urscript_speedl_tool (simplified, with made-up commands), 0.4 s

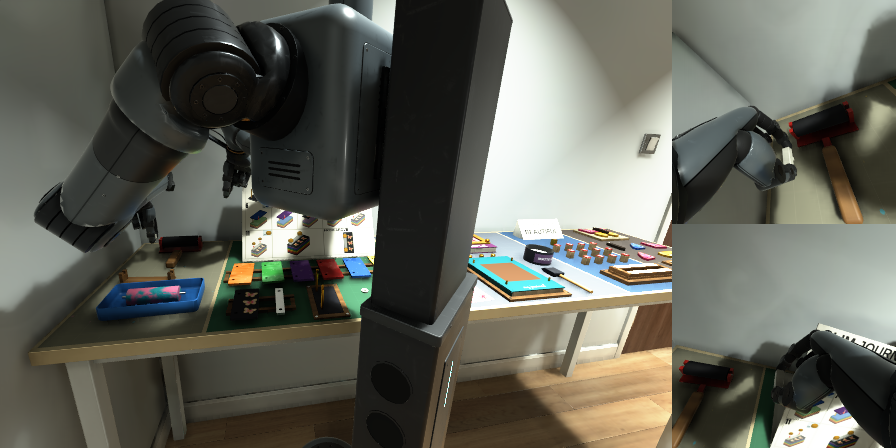R -313 187 902, -28 96 -5, 4 6 100, 10, tips 17 28 123, 25 65 124, 6 45 63, -14 43 56. L -526 315 843, 9 100 2, 52 -3 -85, 10, tips 16 -27 123, 25 -64 124, 6 -44 65, -13 -41 58. Base. Camera 389, 1 29 96, 100 -4 0

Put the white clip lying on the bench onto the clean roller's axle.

right: speedl(in_tool([0.000, 0.000, 0.000, 0.00, 0.00, 0.00]), a=5)
right: rq_move(255)
right: set_thumb([0.000, 0.000, 0.000])
right: set_index([0.000, 0.000, 0.000])
right: set_middle([0.000, 0.000, 0.000])
right: set_ring([0.000, 0.000, 0.000])
left: speedl(in_tool([0.030, -0.127, -0.010, 0.00, 0.00, 0.12]), a=5)
left: rq_move(255)
left: set_thumb([0.000, 0.000, 0.000])
left: set_index([0.000, 0.000, 0.000])
left: set_middle([0.000, -0.001, -0.004])
left: set_ring([0.000, -0.002, -0.002])
set_base([0.000, 0.000, 0.000])
